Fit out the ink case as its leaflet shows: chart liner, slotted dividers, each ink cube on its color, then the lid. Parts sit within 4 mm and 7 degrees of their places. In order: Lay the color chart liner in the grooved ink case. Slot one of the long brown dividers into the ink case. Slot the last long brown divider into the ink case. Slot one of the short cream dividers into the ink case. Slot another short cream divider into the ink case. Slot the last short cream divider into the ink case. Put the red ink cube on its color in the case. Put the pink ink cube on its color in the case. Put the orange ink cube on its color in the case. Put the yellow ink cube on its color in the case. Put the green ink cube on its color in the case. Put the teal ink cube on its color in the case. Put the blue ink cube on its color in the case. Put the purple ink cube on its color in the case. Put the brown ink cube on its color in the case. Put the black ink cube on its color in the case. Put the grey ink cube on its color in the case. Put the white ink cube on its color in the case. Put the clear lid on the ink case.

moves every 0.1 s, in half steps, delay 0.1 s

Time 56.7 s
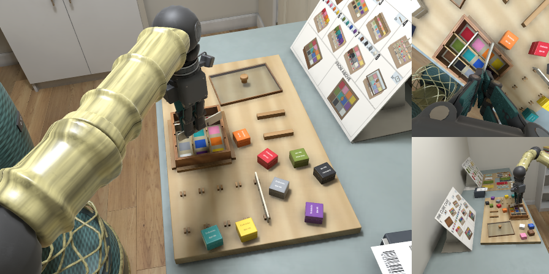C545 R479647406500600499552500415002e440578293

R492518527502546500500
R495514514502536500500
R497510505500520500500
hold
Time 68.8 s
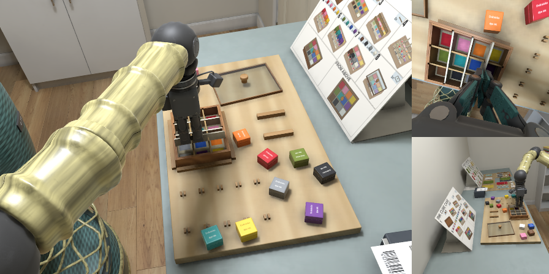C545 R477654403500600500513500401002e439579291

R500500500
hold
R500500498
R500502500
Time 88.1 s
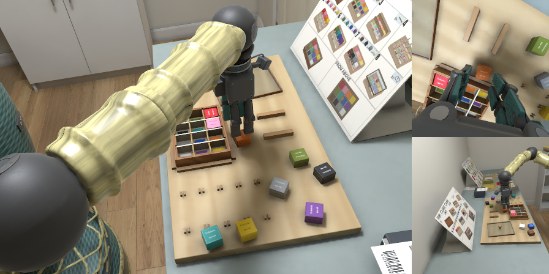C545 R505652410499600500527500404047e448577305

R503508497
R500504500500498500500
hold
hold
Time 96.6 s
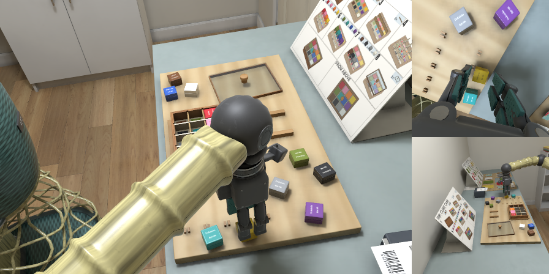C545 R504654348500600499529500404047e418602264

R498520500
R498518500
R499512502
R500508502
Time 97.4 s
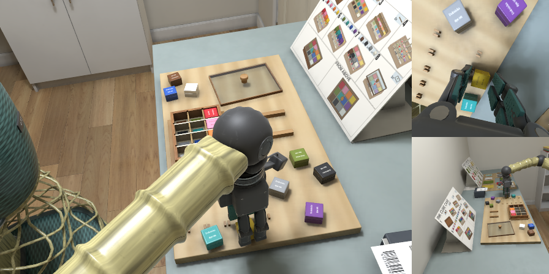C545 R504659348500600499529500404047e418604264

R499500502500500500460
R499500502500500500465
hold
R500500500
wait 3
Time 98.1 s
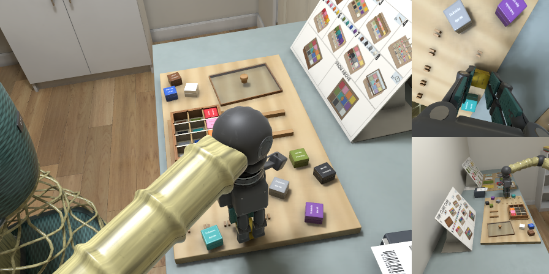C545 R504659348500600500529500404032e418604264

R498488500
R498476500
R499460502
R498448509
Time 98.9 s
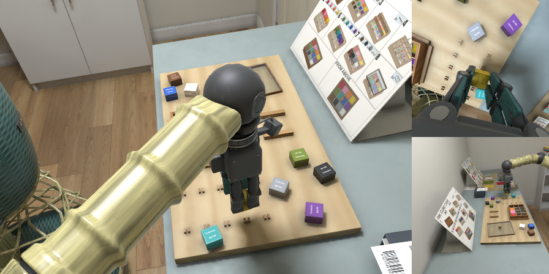C545 R502644358500600500527500404032e421597268

R475490604500508500500
R475496604502508500500
R475504604502508500500
R477510602502508500500
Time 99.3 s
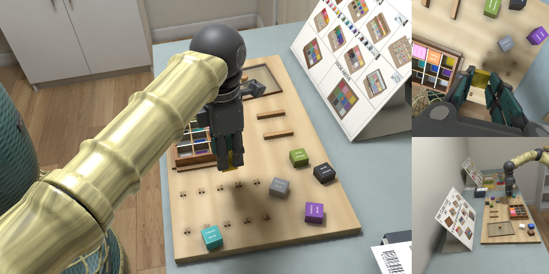C545 R496642381500600499521499402032e430585279

R480520591502508501500e540476554
R482526574502508501500e536486547
R489526548502506500500
R492522527502504500500
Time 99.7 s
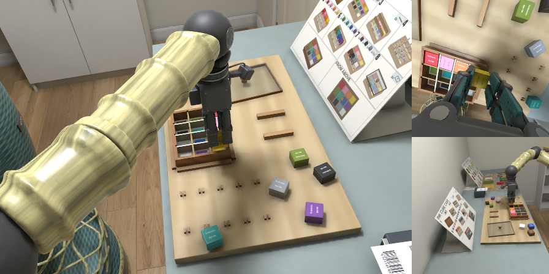C545 R493647398499600499515499401032e438578291

R496514511
R500506502500502500500
hold
hold
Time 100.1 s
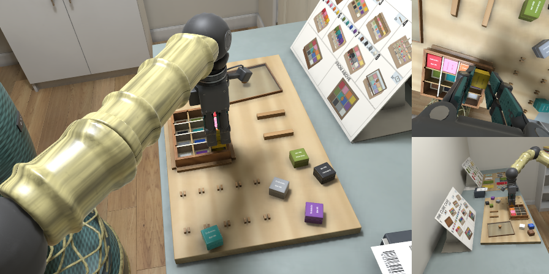C545 R492649401500600499513499401032e440578294

hold
R500504502
R499508502
R498508500
R500508500
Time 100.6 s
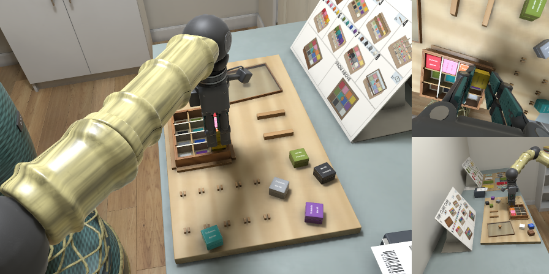C545 R492651401500600499513499401032e441578294

R500510500
R499510502
R498508500
R498508500
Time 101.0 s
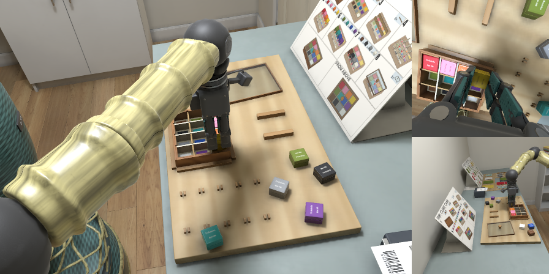C545 R492653401500600499513499401032e441579294

R500508500
R500510500
R500508502
R499508502500500498510
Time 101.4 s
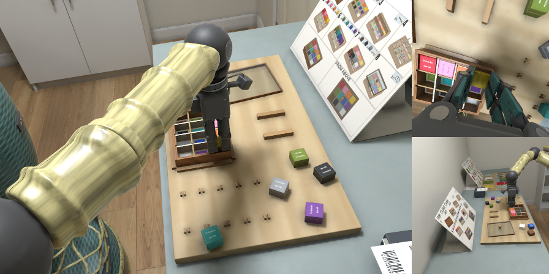C545 R492655401500600499513499401032e441579294

hold
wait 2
R500500500
hold
hold
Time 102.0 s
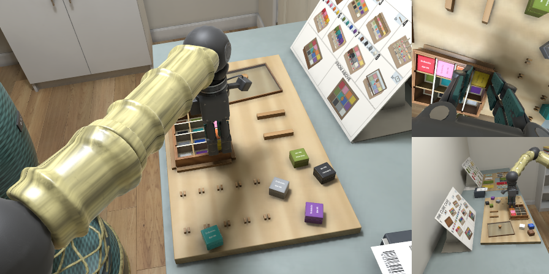C545 R492656401500600499513499401043e441580294

hold
R499492502
R502482500500500500503
R519468495500498500500
R539462493
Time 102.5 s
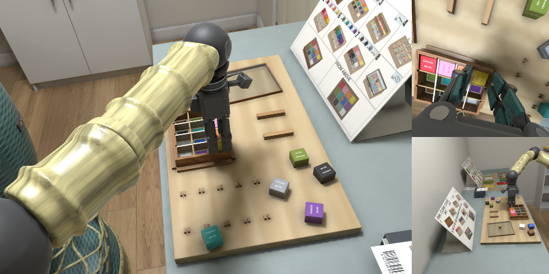C545 R493653401500600499513499401045e441579294

R565466487500498500500
R584476482500496500500
R594486480e522508524
R598494479500498500500
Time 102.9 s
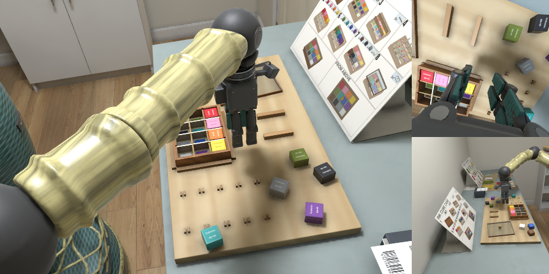C545 R508647397500600499516500401046e442578296

R596506480500496500500
R592512482500496498500
R579522486500496498500
R563528487
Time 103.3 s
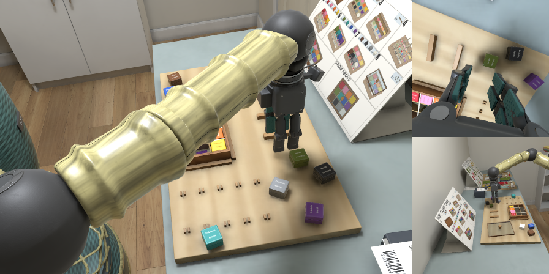C545 R528648393499600500518500402046e448580303

R539528491500498498500
R519522495500498498500
R506512501
hold
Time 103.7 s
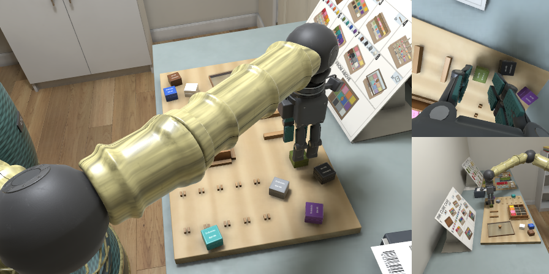C545 R536654391499600500520500402046e452583306

hold
R500500500
hold
hold
R498508500
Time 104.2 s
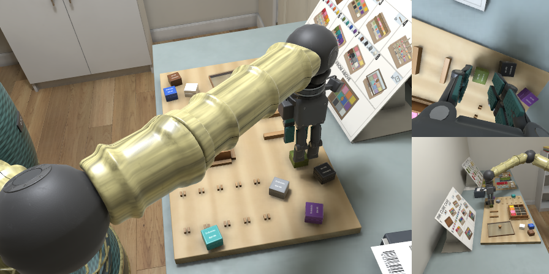C545 R536654391499600500520500402046e452583306

R498518500500498500500
R500522500
R500520502
R499512502
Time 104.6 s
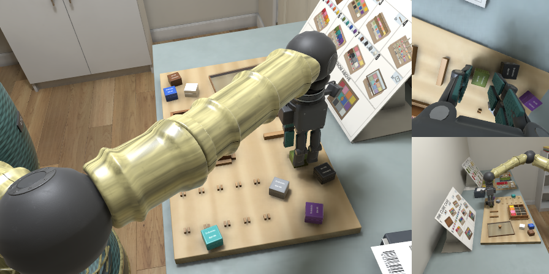C545 R536658391499600500521500402046e453584306

R498506500
R498502500
hold
R499498502500500500460
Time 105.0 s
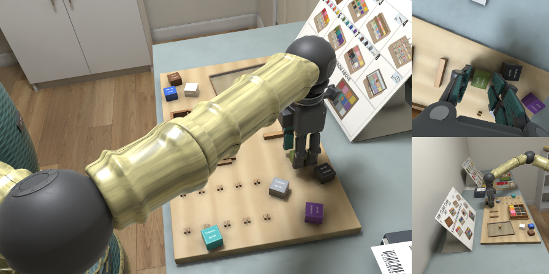C545 R536659391499600500521500402046e453585306

R498498500500500500460
R500498500500500498460
R500500500500500500467
R499500502500500500500
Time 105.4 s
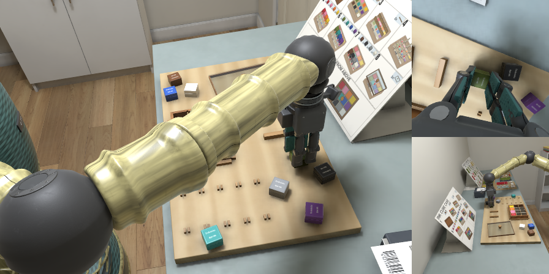C545 R536659391500600500521500402032e453585306

hold
hold
R500500500
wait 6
R500490500
R500476500
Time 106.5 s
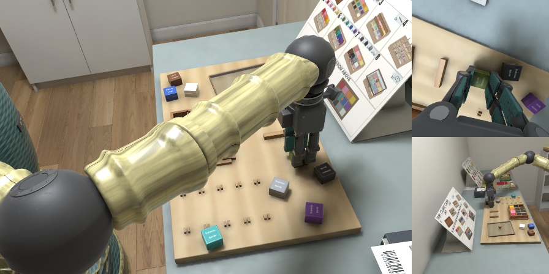C545 R536659391500600500521500402032e453585306

R498460500
R493450504
R468446522
R438450541500502500500
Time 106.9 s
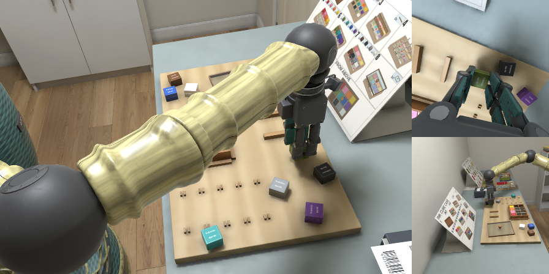C545 R535652391500600500521500402032e451582306

R418462554e486478495
R409474558500504502500e489480498
R409488558e490480502
R407494559500504502500e494480508
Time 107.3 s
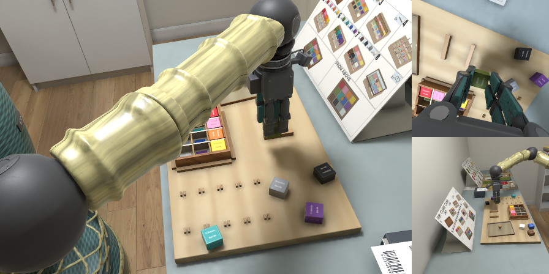C545 R520643401501600500519499402032e448577305

R407498561e496480511
R407500561500502502500e498478517
R407506559500504502500e501480520
R409512558e504482524
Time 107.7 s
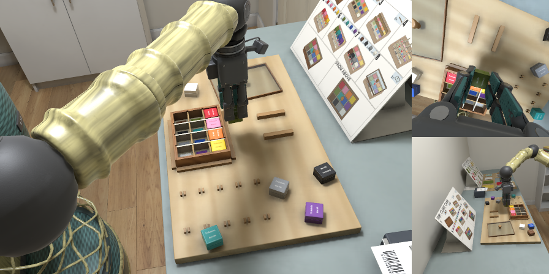C545 R500643414501600499517499401032e447572307

R418520554500502502500e506484525
R432524545500504502500e508488525
R455524529e506494517
R475520516e507500511
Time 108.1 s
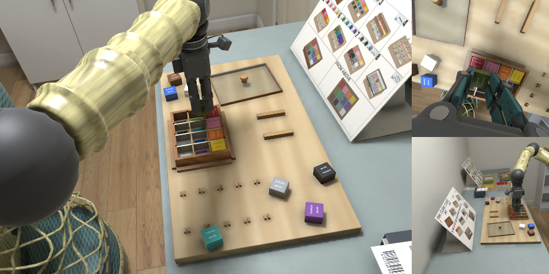C545 R482647425500600499514499401032e448568313

R490512509e505504503
R497506503
hold
R500500500
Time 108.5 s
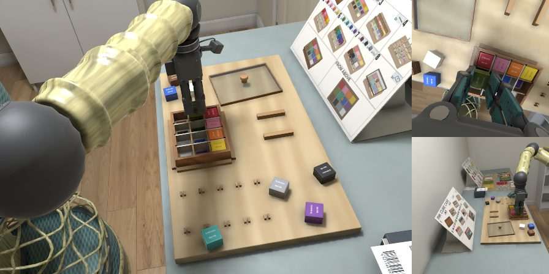C545 R479650428500600499514499401032e449568314

hold
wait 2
R500504500500502498500
R500508500
R499508502
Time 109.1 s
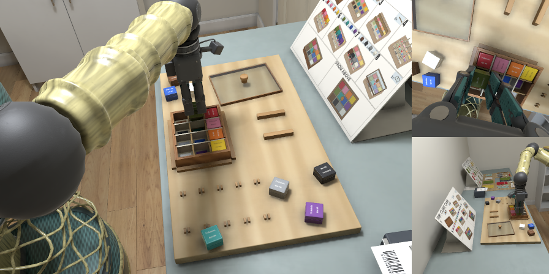C545 R479650427501600499513499401032e449568314

R499508502
R498510500
R500510500
R500508500
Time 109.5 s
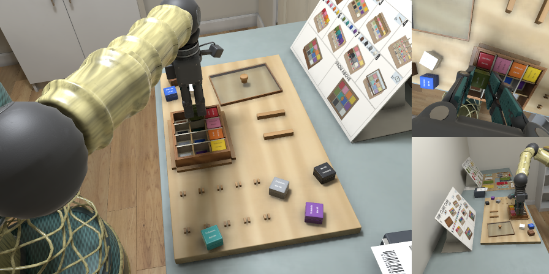C545 R479652428501600499513499401032e449568314

R500508500
R500508500
R500508500
R500508502
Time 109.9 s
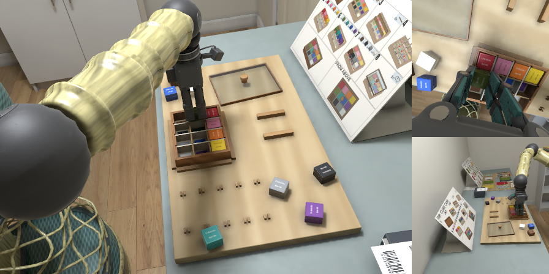C545 R479654427501600499513499401032e450569314

R499508502500500500510
hold
hold
hold
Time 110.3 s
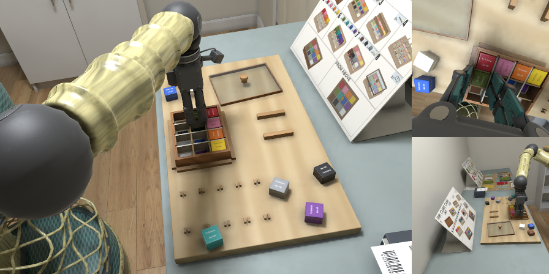C545 R479656428500600499513499401043e450570315

R500500500
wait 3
R500492500
R499482496500500500504
R503472477500498500500
R505468452500496500500
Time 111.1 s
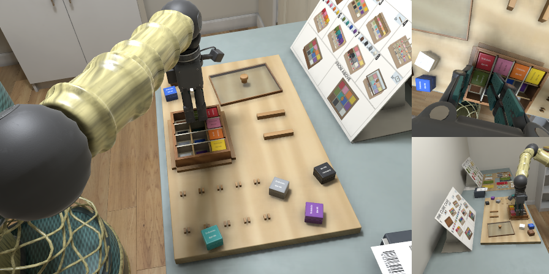C545 R479654427500600499513499401044e449569314

R507472424500494500500
R509476407500494500500
R510484401500494500500e457542414
R511490399498494500500
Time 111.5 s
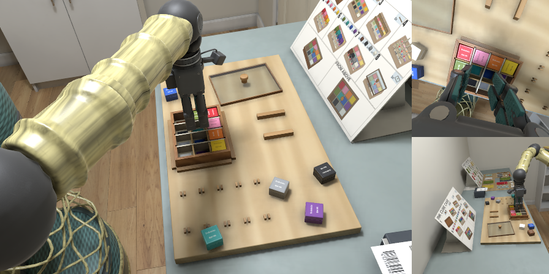C545 R480648412501600500517500401047e442572300

R511494397498494500500
R511496397498492500500
R511498397498492500500
R511502397498494500500
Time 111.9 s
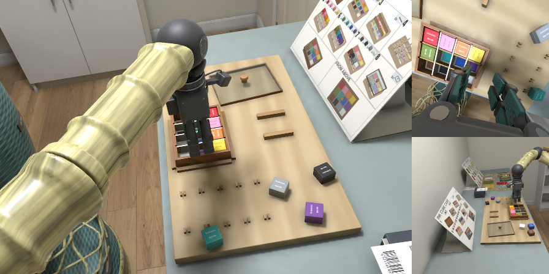C545 R483646390501600500522500402047e431583281

R511504397498494500500
R509506399498492500500
R511512399498492500500
R512514401498494500500
